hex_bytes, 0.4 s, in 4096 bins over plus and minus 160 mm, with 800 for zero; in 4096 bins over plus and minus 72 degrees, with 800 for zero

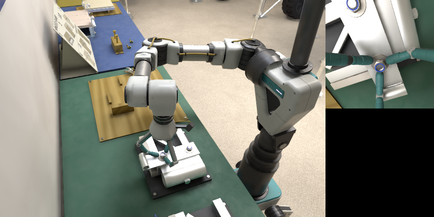R 3 671 484, 0 100 0, -53 0 -85, 25, tips 0 -19 167, 16 9 168, -17 9 167. Base. Camera 730, 0 66 75, 100 0 0

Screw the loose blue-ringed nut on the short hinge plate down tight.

8018037FF801803B17EEC8008458007B87CF7FF83D7E4801800800800
